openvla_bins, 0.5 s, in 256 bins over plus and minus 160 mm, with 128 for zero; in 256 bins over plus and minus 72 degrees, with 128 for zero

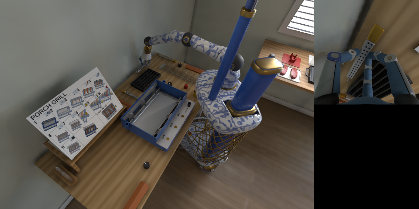R -110 -354 1546, -17 54 82, 83 53 -18, 12, tips 0 -26 146, 8 6 143, -2 6 145. Base. Camera 1020, 3 -63 -77

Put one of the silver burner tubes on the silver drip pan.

148 166 31 125 149 152 25 128 128 128 128 128 128 128 128 128 128 128 128
